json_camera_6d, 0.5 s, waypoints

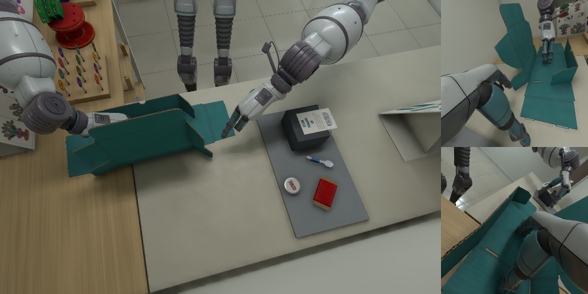R -315 -17 862, 3 51 86, 95 -28 14, 119, tips 21 -15 151, 30 130 153, 6 130 154. L 58 -84 835, -30 35 89, 62 -64 46, 83, tips 22 12 152, 22 -127 153, 8 -55 93. Base. Camera 1633, 4 -40 -92
{"right": {"position": [-0.315, -0.017, 0.862], "rotation": [-0.310, -0.811, 0.496, 0.950, -0.279, 0.139], "gripper": 0.119, "thumb": [0.021, -0.015, 0.151], "index": [0.030, 0.130, 0.153], "middle": [0.006, 0.130, 0.154]}, "left": {"position": [0.058, -0.084, 0.835], "rotation": [-0.730, -0.682, 0.029, 0.616, -0.639, 0.460], "gripper": 0.083, "thumb": [0.022, 0.012, 0.152], "index": [0.022, -0.127, 0.153], "middle": [0.008, -0.055, 0.093]}, "base": [0.000, 0.000, 0.000]}

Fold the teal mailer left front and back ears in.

{"right": {"position": [-0.318, -0.013, 0.870], "rotation": [-0.315, -0.814, 0.489, 0.949, -0.282, 0.143], "gripper": 0.119, "thumb": [0.022, -0.013, 0.151], "index": [0.030, 0.131, 0.154], "middle": [0.007, 0.131, 0.155]}, "left": {"position": [0.023, -0.066, 0.815], "rotation": [-0.876, -0.433, -0.212, 0.299, -0.833, 0.465], "gripper": 0.085, "thumb": [0.022, 0.014, 0.152], "index": [0.022, -0.129, 0.153], "middle": [0.008, -0.055, 0.093]}, "base": [0.000, 0.000, 0.000]}
